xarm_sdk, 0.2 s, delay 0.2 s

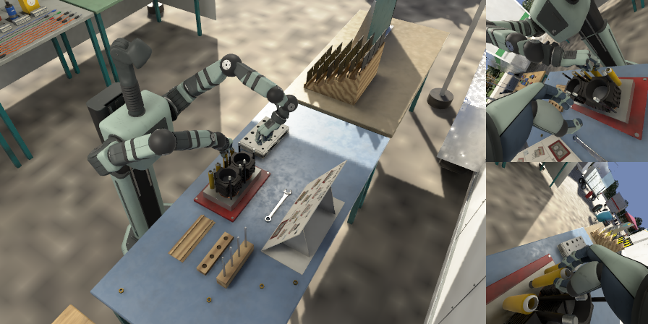R 321 204 178, 0 1 -100, -27 96 1, 16, tips 12 25 104, 20 52 105, 5 54 105, -8 36 47. L 482 278 282, -2 0 -100, 50 87 -1, 28, tips 13 -19 104, 19 -60 106, 5 -60 105, -8 -34 55. Base. Camera 1061 -746 1428, -38 56 -74, 84 55 -1
right.set_servo_cartesian([320.6, 204.2, 178.5, 179.5, 0.0, -164.3])
right.set_gripper_position(166)
right.move_thumb(12.1, 24.6, 103.8)
right.move_index(20.3, 52.3, 105.2)
right.move_middle(5.0, 53.7, 105.1)
right.move_ring(-8.3, 36.4, 46.9)
left.set_servo_cartesian([481.7, 278.4, 282.0, -179.4, -1.1, 150.0])
left.set_gripper_position(296)
left.move_thumb(12.7, -19.1, 104.0)
left.move_index(19.4, -59.7, 105.6)
left.move_middle(5.3, -60.0, 105.3)
left.move_ring(-8.3, -33.8, 55.0)
base.move(0.0, 0.0, 0.0)

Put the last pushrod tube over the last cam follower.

right.set_servo_cartesian([321.4, 202.9, 163.9, 178.9, -0.5, -164.0])
right.set_gripper_position(9)
right.move_thumb(13.1, 36.8, 99.9)
right.move_index(19.3, 47.2, 103.8)
right.move_middle(4.9, 46.4, 102.1)
right.move_ring(-8.3, 35.7, 46.6)
left.set_servo_cartesian([481.6, 278.3, 282.1, -179.4, -1.1, 150.0])
left.move_thumb(12.9, -18.9, 104.1)
left.move_index(19.4, -59.6, 105.6)
left.move_middle(5.2, -60.1, 105.3)
left.move_ring(-8.3, -33.9, 54.6)
base.move(0.0, 0.2, 0.0)
